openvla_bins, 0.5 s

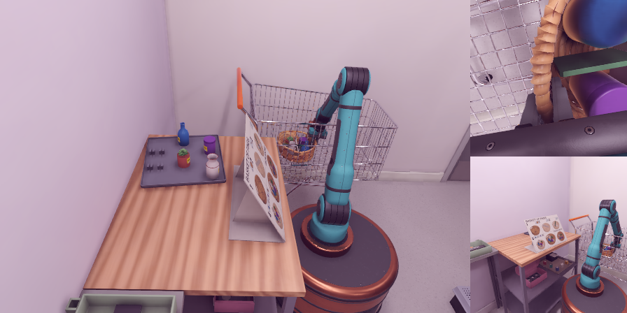R 498 -68 2001, -17 81 56, -99 -11 -13, 11. Base. Camera 1692, 3 -82 -58

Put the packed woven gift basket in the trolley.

127 146 141 128 127 129 14 128 128 128
